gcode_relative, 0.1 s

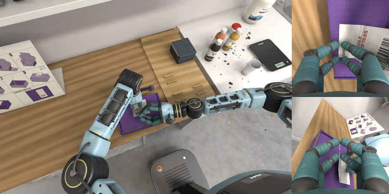R 442 154 1032, 30 93 -21, 73 -8 67, 1, tips 18 -9 130, 19 8 130, -19 7 130, -19 -9 131. L 533 162 985, 3 0 -100, -99 10 -3, 3, tips 19 9 131, 19 -10 131, -19 -9 131, -19 9 131. Base. Camera 282 208 1638, 36 -15 -92, -37 -93 1

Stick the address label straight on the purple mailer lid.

T1 G91 G1 X-4.8 Y1.0 Z0.5 A0.4 B0.1 C0.3 S25.8
T1 M100 (thumb) 0.0 -1.0 0.1
T1 M100 (index) 0.0 1.0 0.1
T1 M100 (middle) 0.0 1.5 0.2
T1 M100 (ring) 0.0 -2.0 0.1
T2 G91 G1 X0.0 Y0.0 Z0.0 A0.0 B0.0 C0.0 S5.0
